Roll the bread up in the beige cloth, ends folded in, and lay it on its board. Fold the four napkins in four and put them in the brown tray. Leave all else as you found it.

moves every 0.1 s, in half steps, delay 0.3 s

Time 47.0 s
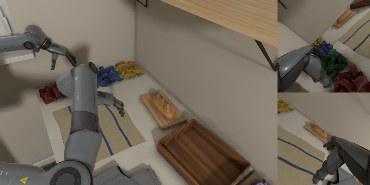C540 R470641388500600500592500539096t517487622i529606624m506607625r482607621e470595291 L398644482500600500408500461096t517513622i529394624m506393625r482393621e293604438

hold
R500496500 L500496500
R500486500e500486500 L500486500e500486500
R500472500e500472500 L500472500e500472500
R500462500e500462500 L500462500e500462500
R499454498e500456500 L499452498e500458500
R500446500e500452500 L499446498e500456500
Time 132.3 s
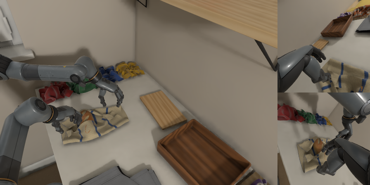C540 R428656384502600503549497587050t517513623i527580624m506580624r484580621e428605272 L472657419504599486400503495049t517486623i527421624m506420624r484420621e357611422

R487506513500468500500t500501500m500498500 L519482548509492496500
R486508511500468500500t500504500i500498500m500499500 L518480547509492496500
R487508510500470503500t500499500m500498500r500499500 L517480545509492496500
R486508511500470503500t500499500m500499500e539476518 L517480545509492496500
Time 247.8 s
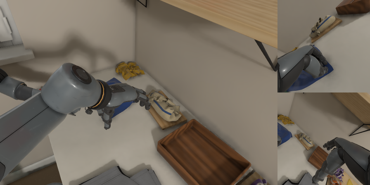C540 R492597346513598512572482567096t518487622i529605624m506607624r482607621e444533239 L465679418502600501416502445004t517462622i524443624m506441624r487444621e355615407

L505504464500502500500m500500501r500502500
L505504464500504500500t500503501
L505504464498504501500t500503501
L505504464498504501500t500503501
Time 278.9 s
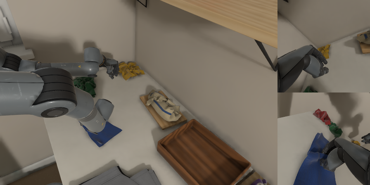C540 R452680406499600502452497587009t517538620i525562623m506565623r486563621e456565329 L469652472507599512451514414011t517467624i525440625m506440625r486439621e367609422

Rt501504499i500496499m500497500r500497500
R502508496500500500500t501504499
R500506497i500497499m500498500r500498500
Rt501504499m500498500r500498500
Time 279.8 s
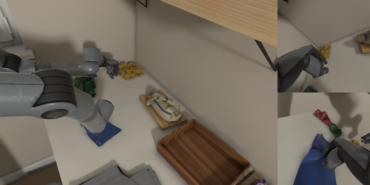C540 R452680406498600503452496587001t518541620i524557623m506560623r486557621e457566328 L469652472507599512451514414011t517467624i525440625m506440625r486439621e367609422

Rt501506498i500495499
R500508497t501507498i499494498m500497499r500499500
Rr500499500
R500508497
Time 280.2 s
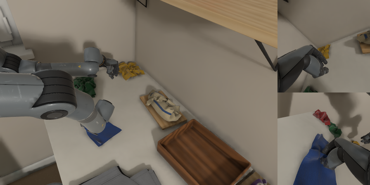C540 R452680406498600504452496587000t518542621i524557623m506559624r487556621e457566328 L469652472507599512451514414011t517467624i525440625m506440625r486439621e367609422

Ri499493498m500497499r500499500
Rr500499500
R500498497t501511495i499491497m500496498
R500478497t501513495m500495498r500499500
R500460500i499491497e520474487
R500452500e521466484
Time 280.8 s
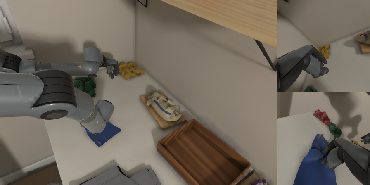C540 R452680406498600504452496587000t518542621i524557624m506558624r487555621e457565327 L469652472507599512451514414011t517467624i525440625m506440625r486439621e367609422

R500452500i499490496r500499500e517460492
R500452500m500495498
R498454501 L500500500
R500456500
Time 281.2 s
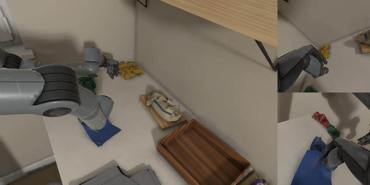C540 R452673405499600503452496587000t517542621i524557624m506558624r487554621e460560325 L470652473507599512451514414011t517467624i525440625m506440625r486439621e367609422

R500454500
R500454500
R500454500
R504456499
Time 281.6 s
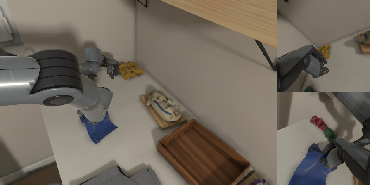C540 R452663405499600503452496587000t517542621i524557624m506558624r487553621e463551324 L470652473507599512451514414011t517467624i525440625m506440625r486439621e367609422

R506456498501504502500
R511456494501512502500
R515458493501516502500
R518458491501518502500
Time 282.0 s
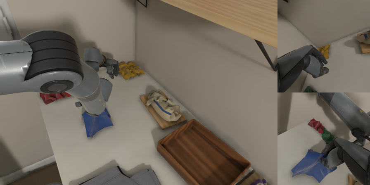C540 R453653405499600503452496587000t517542621i524557624m506558624r487553621e465542322 L470652472507599512451514414011t517467624i525440625m506440625r486439621e367609422

R518460491500518500500
R520460493500518500500
R515468493501514502500
hold
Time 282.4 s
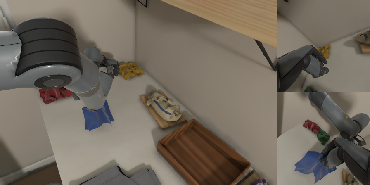C540 R456643404498600505462495592000t517542621i524557624m506558624r487553621e467535316 L470652472507599512451514414011t517467624i525440625m506440625r486439621e367609422

hold
hold
hold
hold
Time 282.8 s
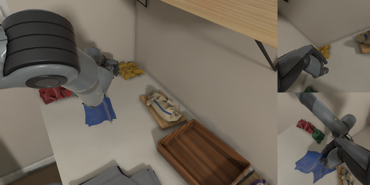C540 R459637403498600505471494596000t517542621i524557624m506558624r487553621e468531311 L470652472507599512451514414011t517467624i525440625m506440625r486439621e367609422

hold
hold
hold
hold
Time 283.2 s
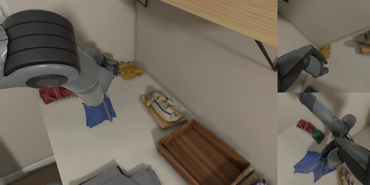C540 R459637403498600505471494595000t517542621i524557624m506558624r487553621e468531311 L470652473507599512451514414011t517467624i525440625m506440625r486439621e367609422

hold
hold
hold
hold
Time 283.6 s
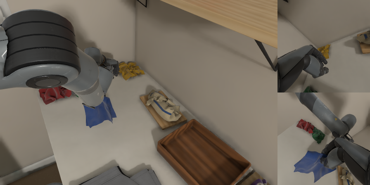C540 R459637403498600505471494595000t517542621i524557624m506558624r487553621e468531311 L470652472507599512451514414011t517467624i525440625m506440625r486439621e367609422

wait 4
R518494491500510500500
R537490482503520500500
R546490478506522501500
R546490478506522501500
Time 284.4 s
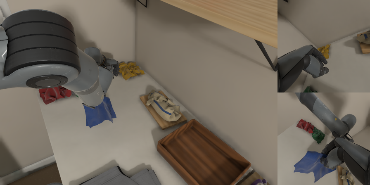C540 R459637403498600505471494595000t517542621i524557624m506558624r487553621e468531311 L470652472507599512451514414011t517467624i525440625m506440625r486439621e367609422

R543490480504524499500
R541490481504524499500
R543490480504522499500
R544490479506522501500
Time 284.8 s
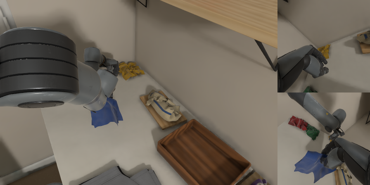C540 R468635399499600508486492599000t517542621i524557624m506558624r487553621e470534302 L470652472507599512451514414011t517467624i525440625m506440625r486439621e367609422

R544490479506522501500
R543492477504522499500
R541492478504522499500
R541494478506520498500
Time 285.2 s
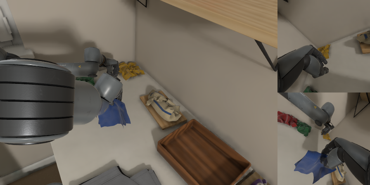C540 R477633395501599512503488599000t517542621i524557624m506558624r487553621e470538291 L470652473507599512451514414011t517467624i525440625m506440625r486439621e367609422

R543496477505518496500
R545498476503516498500
R543498477503516498500
R541500478503516498500
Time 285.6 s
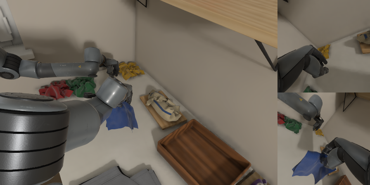C540 R486631391503599515519484597000t517542621i524557624m506558624r487553621e469544282 L470652472507599512451514414011t517467624i525440625m506440625r486439621e367609422

R542500476503516498500
R543498474503516498500
R542498476503516498500
R541498478505516496500
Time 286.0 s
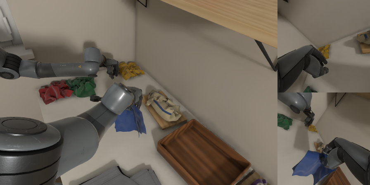C540 R496631386507598517531481593000t517542621i524557624m506558624r487553621e468548277 L470652472507599512451514414011t517467624i525440625m506440625r486439621e367609422

R543500477505516496500
R543500477503516498500
R541498478503516498500t502513495
R542498476503516498500
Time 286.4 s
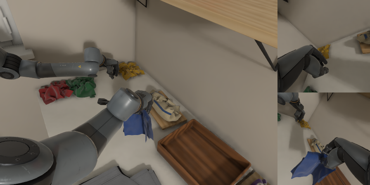C540 R506630381511598519541478588000t517542621i524557624m506558624r487553621e466552272 L470652472507599512451514414011t517467624i525440625m506440625r486439621e367609422

R542498476503516498500
R543500477503516498500
R541500478503516498500
R543498477505516496500
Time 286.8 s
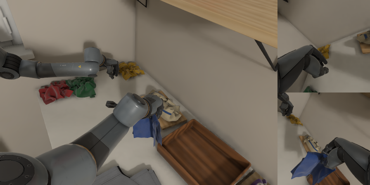C540 R515630376515597520551475582000t517542621i524557624m506558624r487553621e464555269 L470652472507599512451514414011t517467624i525440625m506440625r486439621e367609422

R541498478505516496500
R541498478503516498500
R543498477503516498500
R542500476503516498500e498508501
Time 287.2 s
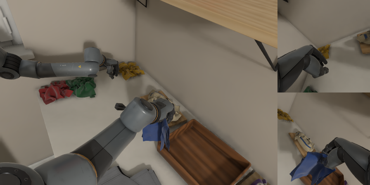C540 R525630371519596520560472575000t517542621i524557624m506558624r487553621e463559268 L470652472507599512451514414011t517467624i525440625m506440625r486439621e367609422

R540500477503516498500
R543498477503516498500
R543498477503516498500
R540498480505516496500
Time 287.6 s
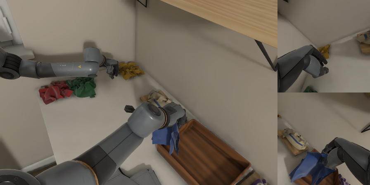C540 R534630366523595520569469566000t517542621i524557624m506558624r487553621e462562268 L470652472507599512451514414011t517467624i525440625m506440625r486439621e367609422

R523500487
hold
R500498500499500498500
hold
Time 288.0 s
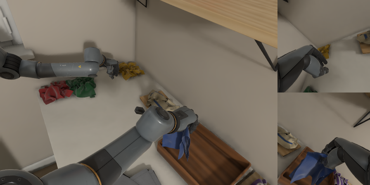C540 R544630361527594520575466556000t517542621i524557624m506558624r487553621e462565269 L470652472507599512451514414011t517467624i525440625m506440625r486439621e367609422

hold
hold
hold
hold
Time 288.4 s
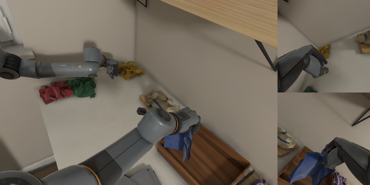C540 R545629360528594520576466556000t517542621i524557624m506558624r487553621e461565269 L470652472507599512451514414011t517467624i525440625m506440625r486439621e367609422

hold
hold
hold
hold
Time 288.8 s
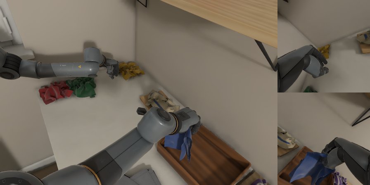C540 R545629361528594520576466556000t517542621i524557624m506558624r487553621e461565269 L470652472507599512451514414011t517467624i525440625m506440625r486439621e367609422

hold
hold
hold
hold
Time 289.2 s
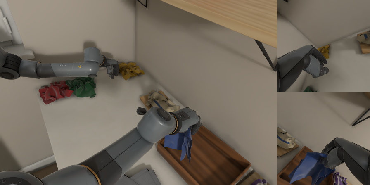C540 R545629361528594520576466556000t517542621i524557624m506558624r487553621e461565269 L470652472507599512451514414011t517467624i525440625m506440625r486439621e367609422

hold
hold
hold
hold
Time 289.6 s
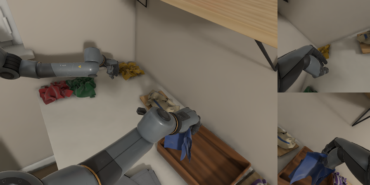C540 R545629361528594520576466556000t517542621i524557624m506558624r487553621e461565269 L470652472507599512451514414011t517467624i525440625m506440625r486439621e367609422

hold
hold
hold
hold
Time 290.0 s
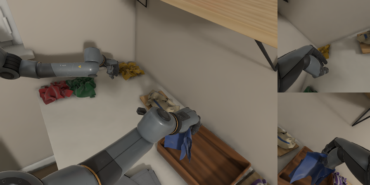C540 R545629361528594520576466556000t517542621i524557624m506558624r487553621e461565269 L470652472507599512451514414011t517467624i525440625m506440625r486439621e367609422

R500498500
Re503498498 L500498500e500506503
Re505500496 Le498512504
Re504504495 Le500518503
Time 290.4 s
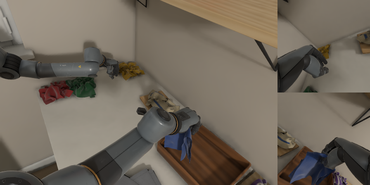C540 R545629361528594520576466556000t517542621i524557624m506558624r487553621e461565269 L470652472507599512451514414011t517467624i525440625m506440625r486439621e367609422

Re504504495 Le500520503
Re504504495 Le501524504
R500496500e505506494 Le501526504
Re504506492 Le502530503
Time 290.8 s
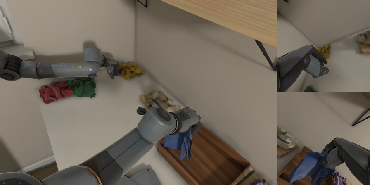C540 R545629361528594520576466556000t517542621i524557624m506558624r487553621e462566268 L470652472507599512451514414011t517467624i525440625m506440625r486439621e367613423

Re504508492 L500498500e504532505
Re504508492 Le504534505
Re502510493 Le505536506
Re502510493 Le505536506
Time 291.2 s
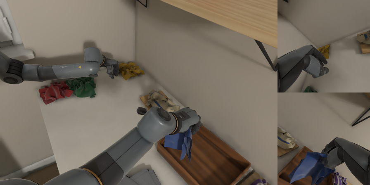C540 R545629360528594519576466556000t517542621i524557624m506558624r487553621e463567267 L470652473507599512451514414011t517467624i525440625m506440625r486439621e367617423

Re502510493 Le506536505
Re501510494 Le508536504
R498498501e501512494 Le509536506
Re501512494 Le509536508
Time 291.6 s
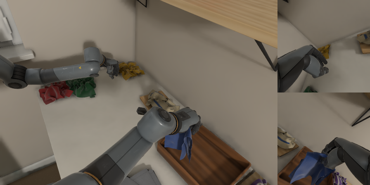C540 R545629360528594519576466556000t517542621i524557624m506558624r487553621e463570266 L470652473507599512451514414011t517467624i525440625m506440625r486439621e368625425

Re499512496 Le510536507
Re499514496 Le510536507
Re499514496 Le512536506
Re499516496 Le513534507
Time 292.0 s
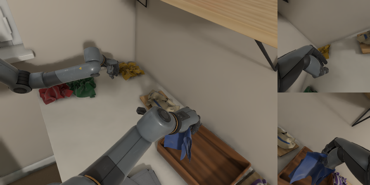C540 R545629360528594519576466556000t517542621i524557624m506558624r487553621e464572264 L470652473507599512451514414011t517467624i525440625m506440625r486439621e370633426

Re498516497 Le513534507
Re498516497 Le513534507
Re498516497 Le513532507
Re499516498 L500500500e513530507
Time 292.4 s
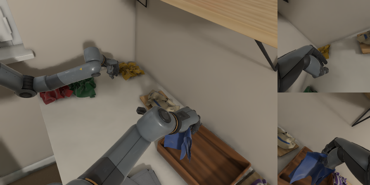C540 R545629361528594519576466556000t517542621i524557624m506558624r487553621e463576263 L470652473507599512452514414011t517467624i525440625m506440625r486439621e372641427

Re497514500 Le513528507
R498500501501500502500e497514500 Le512524506
Re499512498 Le508518504
Re499510498 Le507514502
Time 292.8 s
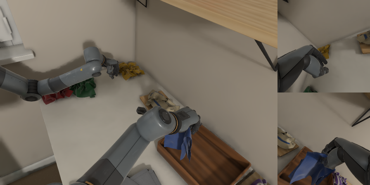C540 R545629360528594519576466556000t517542621i524557624m506558624r487553621e463579263 L470652473507599512452514414011t517467624i525440625m506440625r486439621e375648429

Re499508498 Le505512504
L499502498
Re500504500 L500502500e503508500
hold
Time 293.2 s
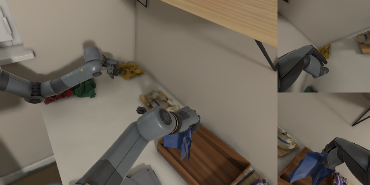C540 R545629361528594520576466556000t517542621i524557624m506558624r487553621e463582263 L470652473507599512452514414011t517467624i525440625m506440625r486439621e378652430

hold
hold
hold
hold
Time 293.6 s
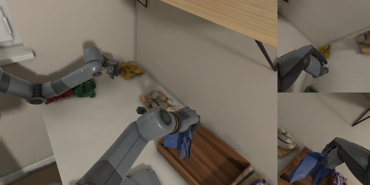C540 R545629361528594520576466556000t517542621i524557624m506558624r487553621e462583263 L470652473507599512452514414011t517467624i525440625m506440625r486439621e378654430

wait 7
R509504506502500499500
R518506514502500496500
R522508519502500496500
R522508519502500496500 L500500500
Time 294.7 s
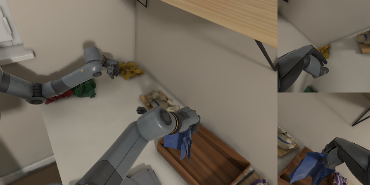C540 R545629361528594520576466556000t517542621i524557624m506558624r487553621e462583263 L470652473507599512452514414011t517467624i525440625m506440625r486439621e378654430

R521506517502500496500
R521506517503500498500
R519508518505500496500
R521508517
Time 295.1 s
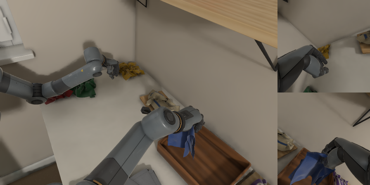C540 R549631364530593521575464555000t517542621i524557624m506558624r487553621e465586267 L470652473507599512452514414011t517467624i525440625m506440625r486439621e378654430

R521508517502500496500
R522506519502502496500
R521508517504502495500
R519510515
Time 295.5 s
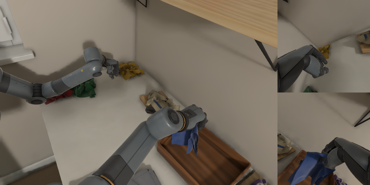C540 R554633368532592523574461554000t517542621i524557624m506558624r487553621e467589271 L470652472507599512452514414011t517467624i525440625m506440625r486439621e378654430

R518516514502500496500
R520516513502500496500
R518518511503500498500
R517518512502500496500
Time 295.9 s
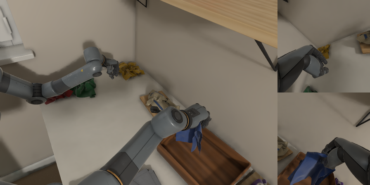C540 R559635372534591525574458553000t517542621i524557624m506558624r487553621e468593277 L470652473507599512452514414011t517467624i525440625m506440625r486439621e378654430

R518518514504500495500
R520518513
R517520512502500496500
R518516514502500496500
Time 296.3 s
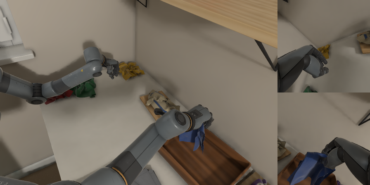C540 R563639375537589526572455552000t517542621i524557624m506558624r487553621e469597281 L470652472507599512452514414011t517467624i525440625m506440625r486439621e378654430

R519512515503500498500
R521508514503500498500
R522506516502500496500
R522506516502500496500
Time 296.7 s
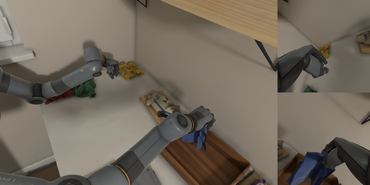C540 R567642378539588528571452552000t517542621i524557624m506558624r487553621e469602287 L470652472507599512452514414011t517467624i525440625m506440625r486439621e378654430

R522506516502500496500
R522506516502500496500
R523506517
R522506516503500498500
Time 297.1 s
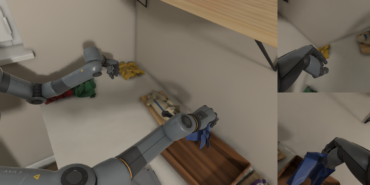C540 R572644382541586530570449551000t517542621i524557624m506558624r487553621e469605298 L470652473507599512452514414011t517467624i525440625m506440625r486439621e378654430

R513510510
R504518502500502500500
R492516493495502504500
R483510485495500506500
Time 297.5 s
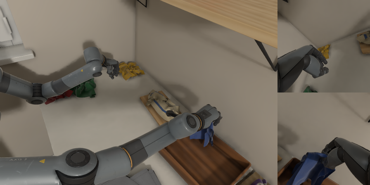C540 R577646385542585531569448550000t517542621i524557624m506558624r487553621e468606306 L470652473507599512452514414011t517467624i525440625m506440625r486439621e378654430

R478504481494500509500
R477504483494500509500e514470462
R476506485493500508500e511470469
R478512484492500509500e504474472
